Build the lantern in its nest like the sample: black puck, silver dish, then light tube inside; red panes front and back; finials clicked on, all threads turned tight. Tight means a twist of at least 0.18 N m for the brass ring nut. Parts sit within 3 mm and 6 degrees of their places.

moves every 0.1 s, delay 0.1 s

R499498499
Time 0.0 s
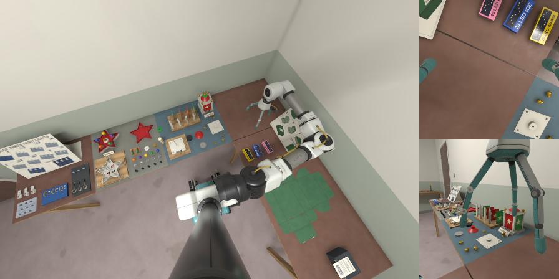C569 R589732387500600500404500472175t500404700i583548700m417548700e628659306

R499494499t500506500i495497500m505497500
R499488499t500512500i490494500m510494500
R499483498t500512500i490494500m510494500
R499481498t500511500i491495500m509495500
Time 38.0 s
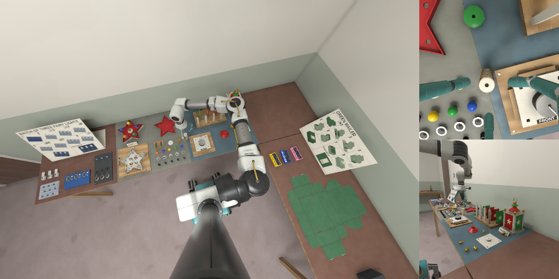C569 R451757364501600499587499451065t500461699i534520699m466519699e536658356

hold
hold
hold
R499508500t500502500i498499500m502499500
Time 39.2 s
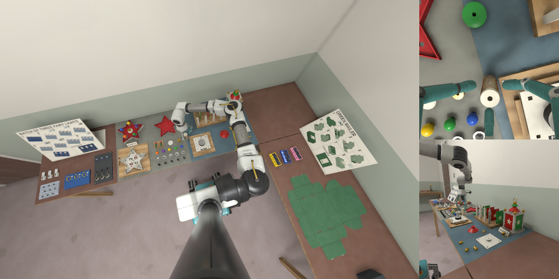C569 R450767365500600500587501450044t500472699i525515699m475514699e534664356

Rt500499501i501500501m499500501
Rt500504501i497498501m503498501
Rt500504501i497498501m503498501
R500499499t500506500m505497500
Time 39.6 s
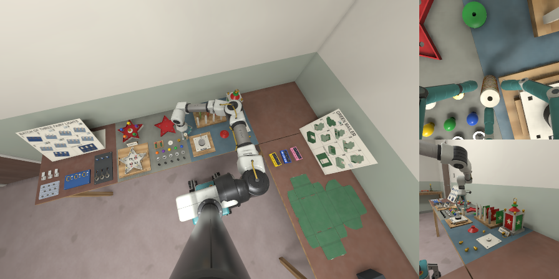C569 R450767365500600500587501450040t500474700i523513700m477513700e534664356

Rt500506500i495497500m505497500
Rt500506500i495497500m505497500
Rt500506500i495497500m505497500
Rt500506500i495497500m505497500
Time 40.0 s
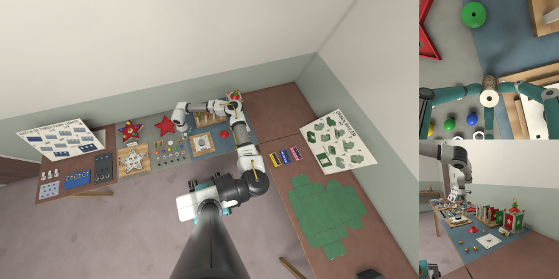C569 R450767365500600500587501450025t500482700i517510700m483509700e534664356

Rt500504498i496498498m504498498
Rt500507497i491495496m510494496
Rt500511496i486492494m515491494
Rt500511496i485491494m515491494
Ri486491495
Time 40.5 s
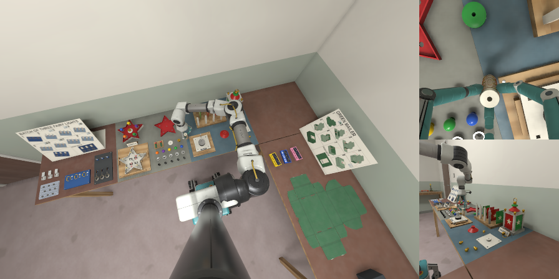C569 R450767365500600500587501450022t500484699i516509699m485509700e534664356

hold
hold
R499487499
R499474499
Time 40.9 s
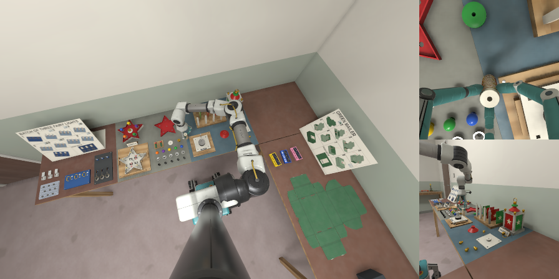C569 R450767365500600500587501450022t500484699i516509699m485509699e534664356

R499456499
R500443498
R503434497
R507430495
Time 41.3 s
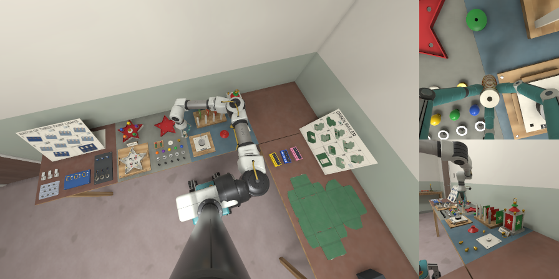C569 R450755365499600501587501450022t500484699i516509699m485509699e536658356

R515430492
R522432489e527463499
R531437485e536463497
R539442482
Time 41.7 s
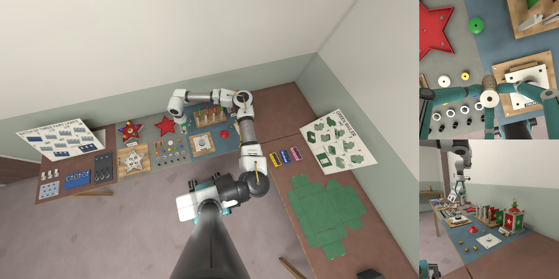C569 R454732363499600501587501450022t500484699i516509699m485509699e543645357

R546449478
R550454476
R551459476
R548466477
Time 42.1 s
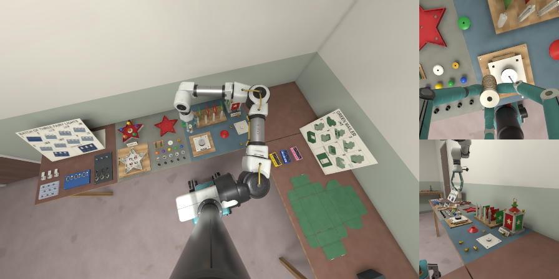C569 R469714357499600501587502450022t500484699i516509699m485509699e558634355

R536484482
R522502488
R510509494m513490495
R503507497499500499500
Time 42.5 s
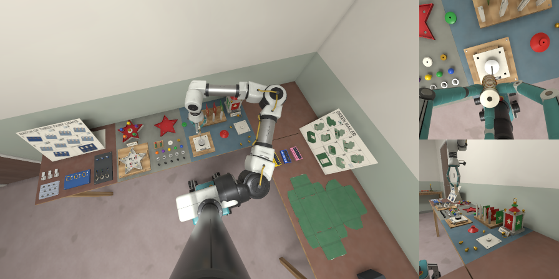C569 R482707351499600501587502450022t500484699i516509699m485509699e571632351

hold
hold
hold
hold
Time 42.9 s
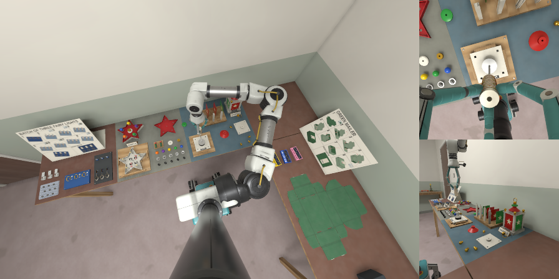C569 R483709350500600500587500450022t500484699i516509699m485509699e572633351

R499500499
R499502499
R499504499
R499505499
R499506499
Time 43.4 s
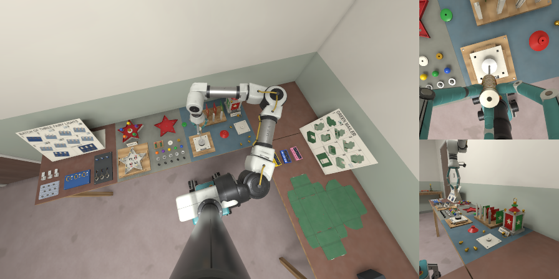C569 R483710350500600500587500450022t500484699i516509699m485509699e572633351

R499506499
R499506499
R499505499
R499505498
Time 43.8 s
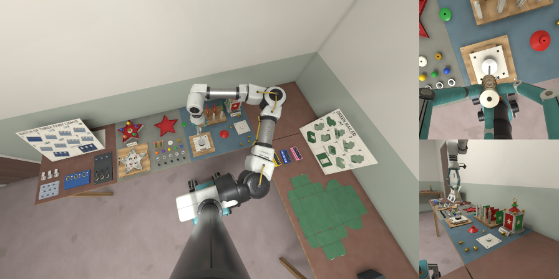C569 R483712351500600500587500450022t500484699i516509699m485509699e572634352

R499505498
R499506499
R499506499
R499505499
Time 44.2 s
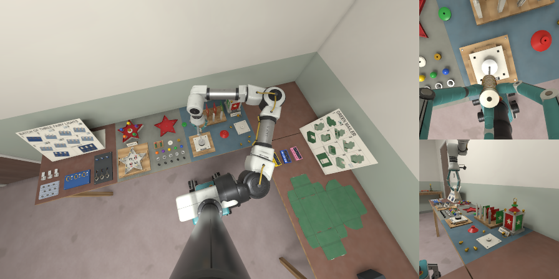C569 R483714351500600500587500450022t500484699i516509699m485509699e572635352

hold
hold
hold
R500505499
R500510498
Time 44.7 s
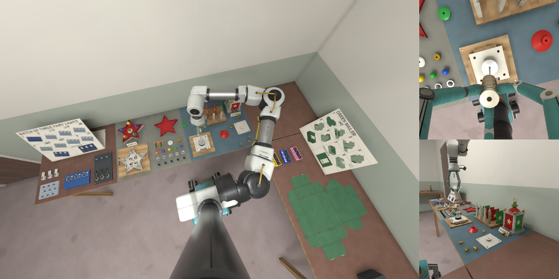C569 R483715351500600500587500450022t500484699i516509699m485508699e571636352

R500515498499500500500
R500519498
R500518499e501506500
R500519498t500511497i487491495m514492494e501506500
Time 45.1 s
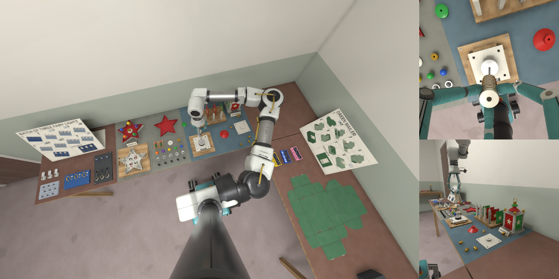C569 R483720350500600499587500450022t500483699i515509699m485508699e572638352

R499523498e501509501
R499525499e499514502
R499527499
R500528498
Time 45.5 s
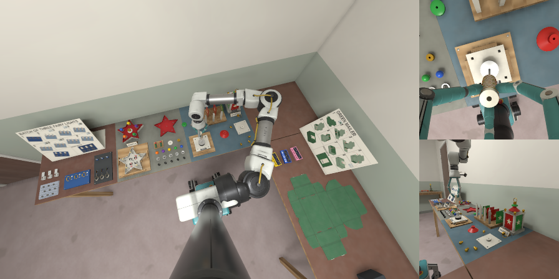C569 R483729350500600499587500450022t500483699i516508699m485509699e571642353

R500529498
R499528498
R499527498m513491495
R499527498
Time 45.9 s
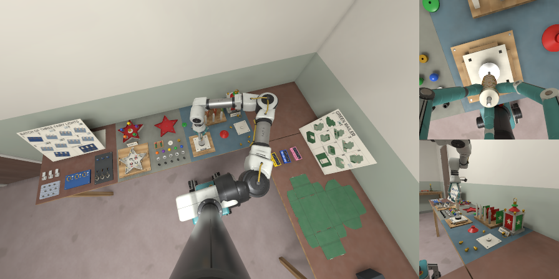C569 R483740351500600499587500450022t500483699i516508699m486509699e570648354

R499528498
R500528499
R499525499
R500521499
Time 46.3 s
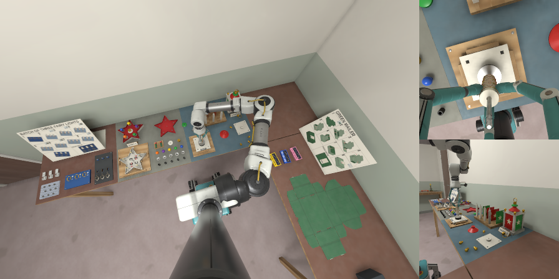C569 R483749351500600499587500450022t500483699i516508699m486509699e569653354

R499513498
Rm512490495
hold
hold
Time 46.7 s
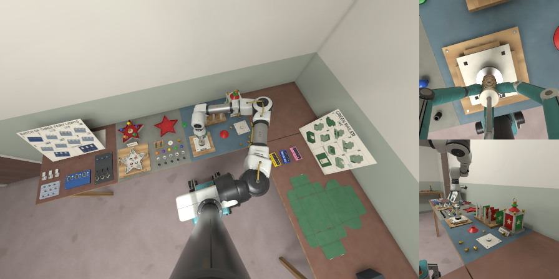C569 R483754350500600499587500450022t500483699i516508699m485508699e568656354

Rt500508498i490494497m509493497
Rt500503499i497498499m503498499
Rt500499500i501500500m500501500
Rt500499500i501501500m499501500
Rt500498500i501501500m499501500
Rt500498500i502501500m498501500
Rt500494500i505503500m495502500
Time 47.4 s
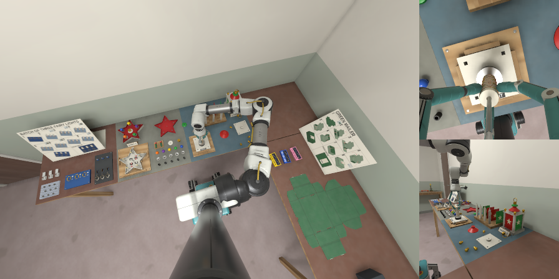C569 R483754350499600499587500450026t500481699i518510699m484510699e568656354

Rt500493500i505503500m494503500
Rm495503500
R500499499
Ri501501500
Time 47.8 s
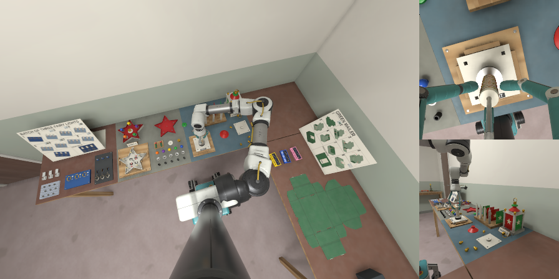C569 R483754350499600499587500450039t500474699i523513699m478513699e568656354

hold
hold
R499487499
R499474499
R499455499
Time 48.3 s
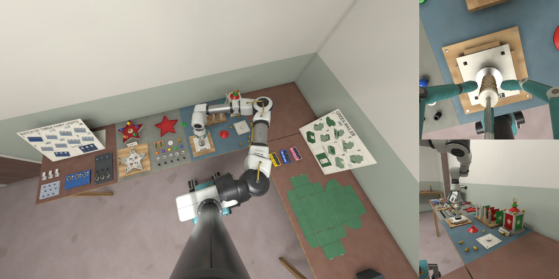C569 R483753350500600499587500450041t500473699i524513699m477513699e569656354

R499442499
R499432501
R500429506500499499500e506467496
R503435520500496499500e507470495
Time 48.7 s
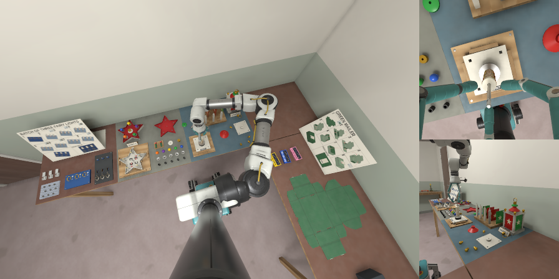C569 R483736351499600499587500450041t500473699i524513699m477513699e571648354

R505446535500494499500e508476495
R508469551500491500500e508489496
R510492561500489500500
R511512566500488500500
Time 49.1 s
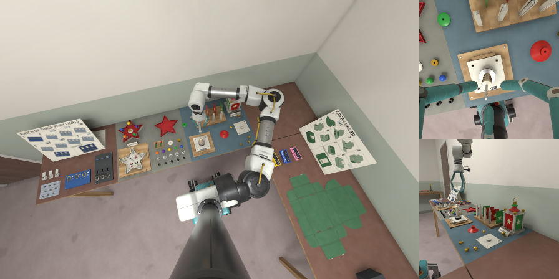C569 R485718361500600499590500456041t500473699i524513699m477513699e573639352

R511524566501488499500
R510531564501489499500
R509535560502489500500
R508542551502491500500
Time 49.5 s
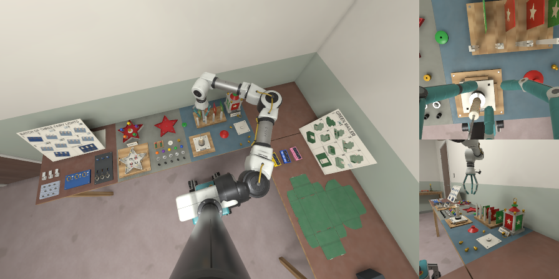C569 R488724384500600499595499468041t500473699i524513699m477513699e571644353

R506547539502493500500
R504545523
R502536511501498500500
R500522503
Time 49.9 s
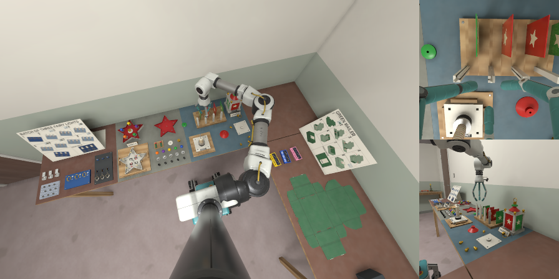C569 R491739399501600499597499477041t500473699i524513699m477513699e567652354

hold
hold
hold
hold
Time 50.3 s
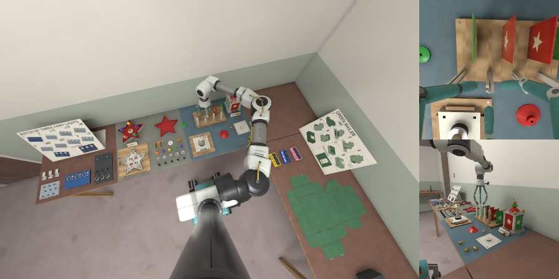C569 R491745400500600500597500478041t500473699i524513699m477513699e566655355

R500509499t500504500i496498500m504498500
R500519499501501500500
R500529499501502500500t500504500i496498500m504498500
R499531499t500504500i496498500m504498500
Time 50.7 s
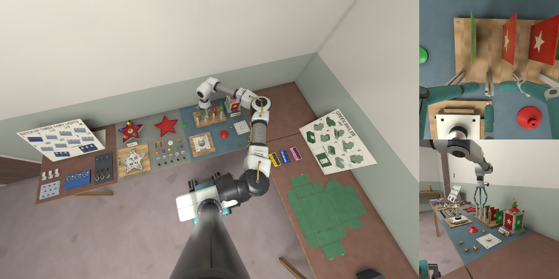C569 R491749400500600500597500477034t500477699i520512699m480512699e566656355

R499530499t500501500i498499500m502499500
R499526499t500506499i492496498m507495498e495512500
R499517498t500501500i499500500m500499500
Rt500504499i495497499m505497499
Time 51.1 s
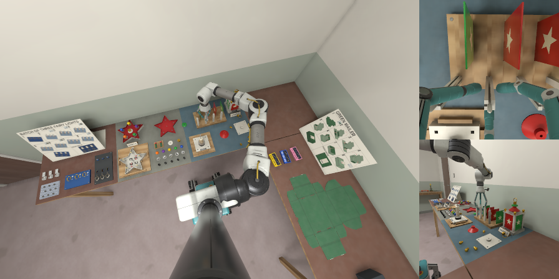C569 R491759400500600500597500476022t500482699i514509698m485508698e564661354

Rt500499501i502501501m498502501
R500499499
hold
hold
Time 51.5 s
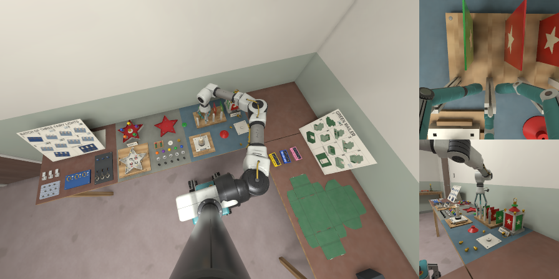C569 R491760400500600501597500476024t500481700i515509699m484509699e564662355

hold
Rt500503500i498499500m502499500
Rt500505500i497498500m504498500
Rt500505500i497498500
Rt500505500i497498500m504498500
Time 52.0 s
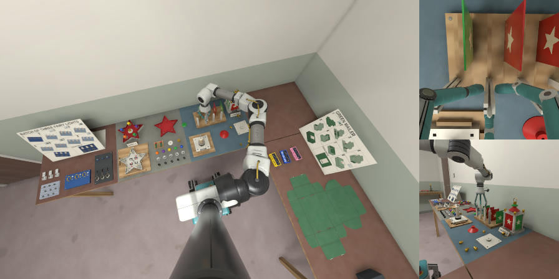C569 R491760400500600501597500476018t500485700i514508699m487508699e564662355

Rt500505500i497498500m503498500
Rt500501500i500499500m500499500
Rt500504498i494497498m505496498
Rt500509496i489494495m510494495
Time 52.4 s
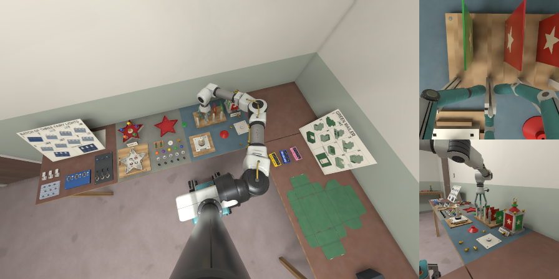C569 R491760400500600501597500476015t500487700i513508700m488507700e564662355

Ri489493495m511494495
Rm511495496
hold
Rm510496497
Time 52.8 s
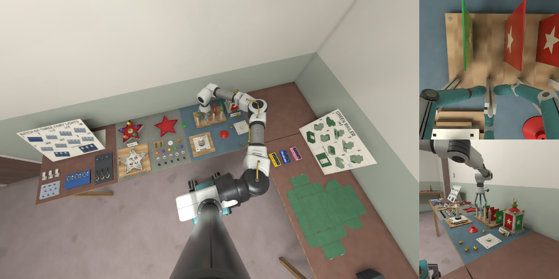C569 R491760400500600501597500476012t500489699i512508699m489506698e564662355

hold
hold
R499487498
R499474498
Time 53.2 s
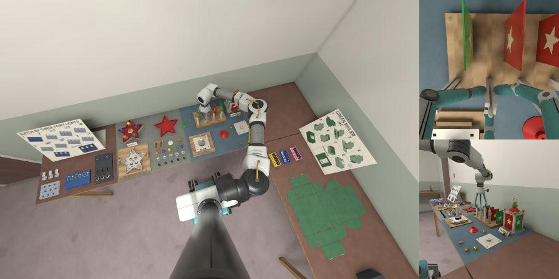C569 R491760400500600501597500476012t500489699i512508699m489507699e564662355

R500457495
R500446489
R502441476
R503444462
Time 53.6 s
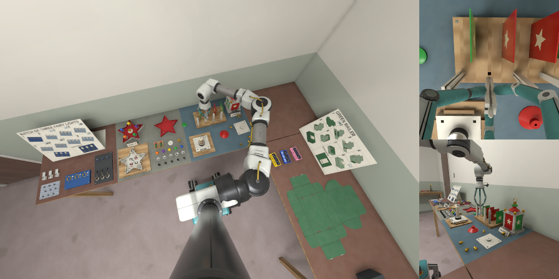C569 R492746398500600501597500476012t500489699i512508699m489507699e567656354

R504455448
R505467438t500507498i490492496m511496497
R506477432e526486490
R506483430499501500500e525488490
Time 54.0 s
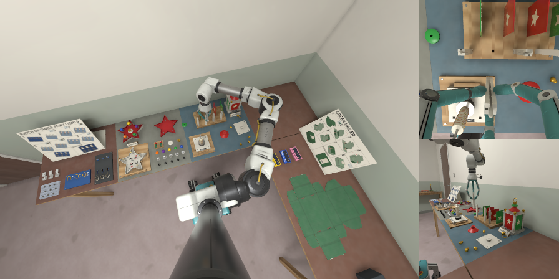C569 R493732381500600502597501476012t500489699i512507699m490507699e575648352

R506489428e521492491
R506498429e516498493
R506513434i489493496m508496497e512504495
R505530442
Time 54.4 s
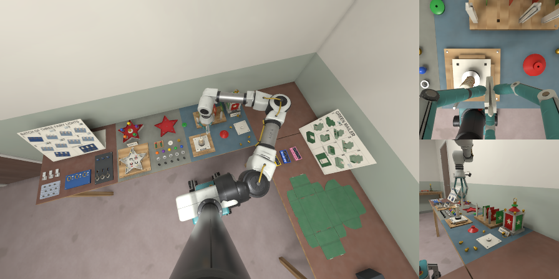C569 R495730358500600502597501475012t500489699i512507699m491507699e582645349

R503545457
R501551472t500505498i492495497m504497498
R500547484
R500537492
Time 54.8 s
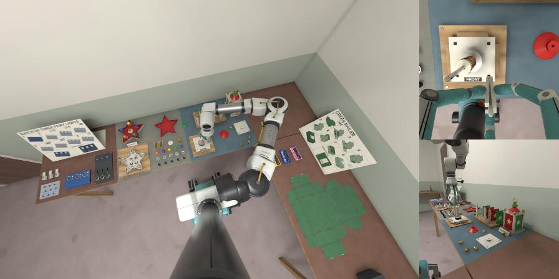C569 R496744344500600501597500475013t500488699i512507699m490507699e583650350

R500522497i492494497
R499510498
R499503499
hold
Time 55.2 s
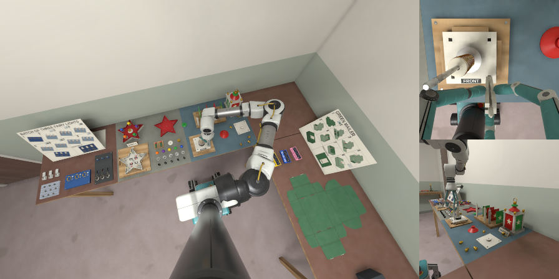C569 R497752343500600500597500475013t500488699i512507699m490507699e582655350

Ri491494496m507497497
Ri490494496
Rt500506498i490493496
R500501498
